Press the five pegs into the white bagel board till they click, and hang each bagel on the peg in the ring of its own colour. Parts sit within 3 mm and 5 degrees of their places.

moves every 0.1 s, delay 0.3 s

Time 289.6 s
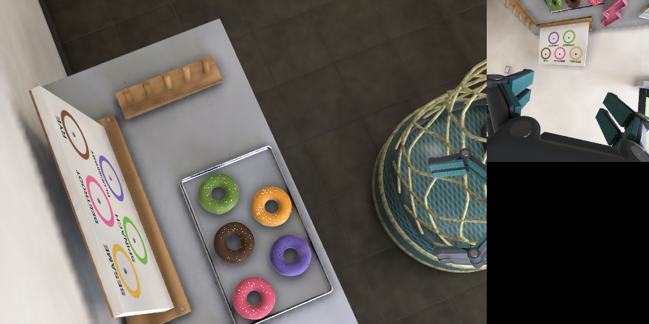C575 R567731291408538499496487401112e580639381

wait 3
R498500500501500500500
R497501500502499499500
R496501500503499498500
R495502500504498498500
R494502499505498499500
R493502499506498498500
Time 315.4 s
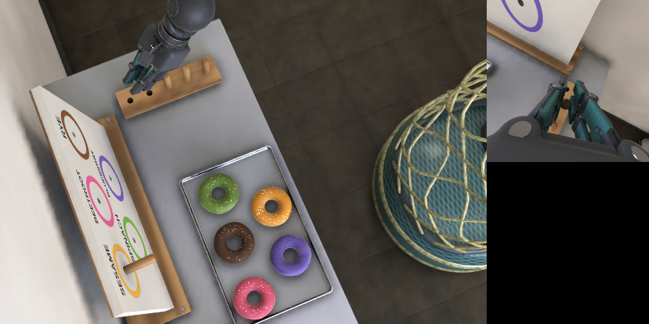C575 R449827378447580471442491581014e534696457

R516482483509485510500
R517484481509486510500
R518488480509486511500e502498502
R518491479509485510500e500500501
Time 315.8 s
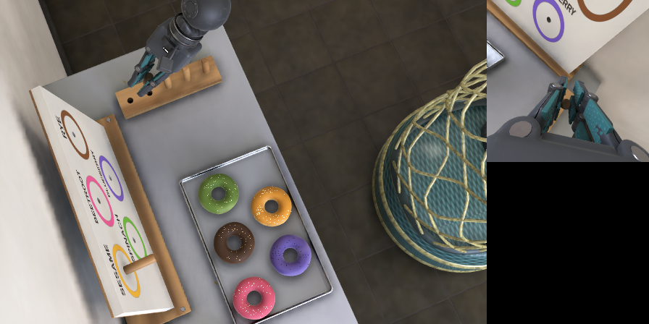C575 R453818374443576469430474567014e538690460

R518494478508485510500e499500497
R518496477508486510500e497500492
R519498477509486511500
R518499477509485511500
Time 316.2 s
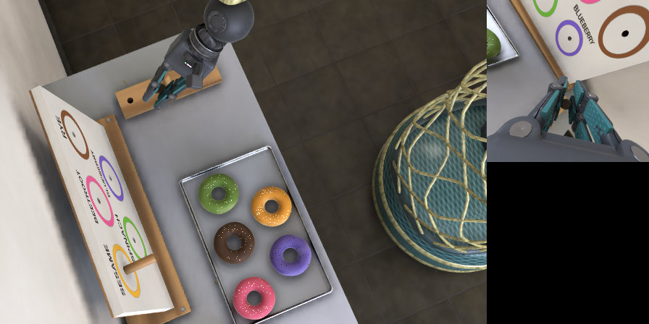C575 R461812364438571466423453543014e539688460

R518502477508485510500
R517503476508486510500e495501484
R516503476509486510500e494502482
R515504475509486510500
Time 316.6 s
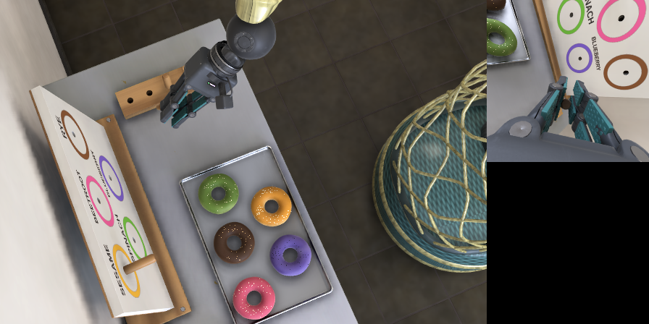C575 R469811354435565461425436519014e537688455

R515505474508485510500
R515507474508485511500
R512507475509486511500e495501474
R511507474509486510500e495502472
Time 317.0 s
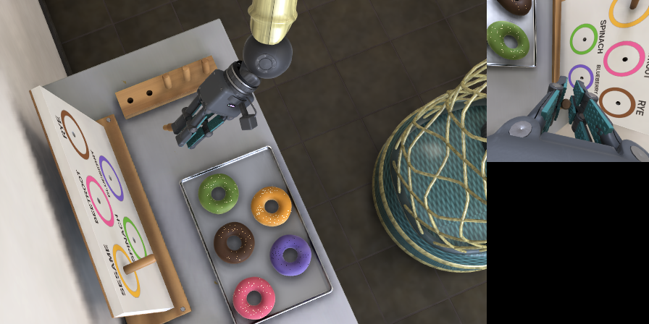C575 R476813343434561456434425494014e535688447

R509508474509486510500e495502472
R509509474509485510500
R507510474508485510500
R504510473508486510500
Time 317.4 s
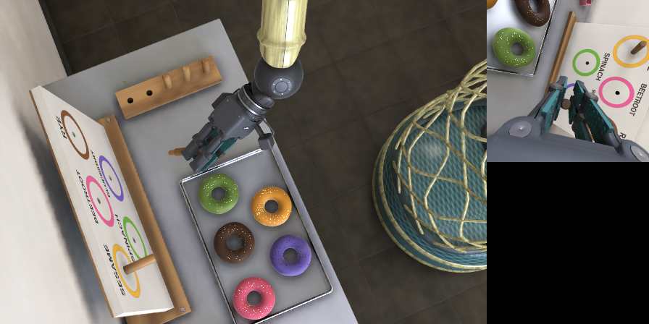C575 R481816332435557449450418471014e532689435

R500510473509486511500e497506468
R498511473509486511500
R494511474508485510500
R490510476508485510500
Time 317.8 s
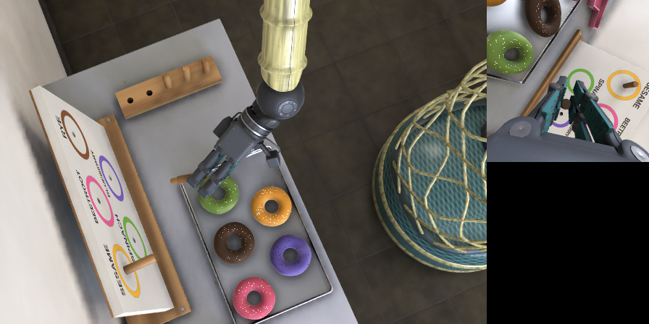C575 R483821321439554443471417452014e530690422

R486509478509486510500
R484508481509487510500e499508481
R483506484507489508500
R483505488505491506500
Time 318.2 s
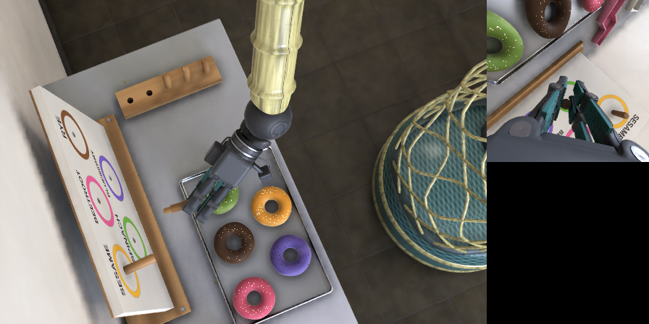C575 R480826310443553437497422438014e529693410

R485503491503494504500
R487502493502497503500
R488502494
R489502495
